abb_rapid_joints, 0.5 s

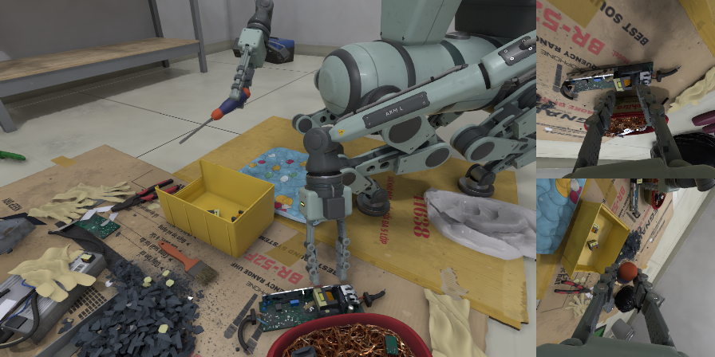R joints 86 27 -138 105 -21 -23 13, 517 21 324, 41 63 -66, 24 62 74, 28. L joints 14 40 -54 77 19 -72 -46, 411 381 90, 3 40 -92, -100 -2 -5, 41. Torso joints 12. Camera 580 699 530, -16 -82 -55, -98 21 -3
T_ROB_R: MoveAbsJ [86.4,27.5,-137.7,105.4,-20.6,-22.9,13.4], vmax, fine, tool0;
T_ROB_R: g_MoveTo 28.3;
T_ROB_L: MoveAbsJ [13.9,39.8,-53.6,77.4,19.2,-71.8,-46.4], vmax, fine, tool0;
T_ROB_L: g_MoveTo 41.1;
Set_torso [11.9];

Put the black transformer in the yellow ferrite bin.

T_ROB_R: MoveAbsJ [81.2,34.2,-135.3,104.5,-23.4,-22.5,-4.3], vmax, fine, tool0;
T_ROB_R: g_MoveTo 0.0;
T_ROB_L: MoveAbsJ [16.1,38.0,-55.6,74.7,18.0,-74.0,-49.8], vmax, fine, tool0;
